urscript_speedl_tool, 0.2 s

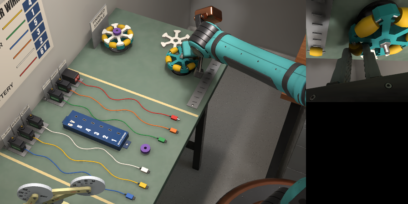R 119 1102 1085, -6 82 56, -99 0 -12, 20. Camera 1164, -2 78 62, 100 2 0

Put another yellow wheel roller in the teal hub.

speedl(in_tool([0.007, 0.002, 0.009, 0.00, 0.00, 0.00]), a=5)
rq_move(255)
